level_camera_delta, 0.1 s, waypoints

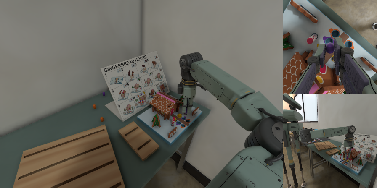R 230 441 503, 12 99 -2, -14 0 -99, 15. Base. Camera 539, 0 57 82, 100 0 0

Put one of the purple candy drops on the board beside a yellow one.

R497520501501496500494 B500501500
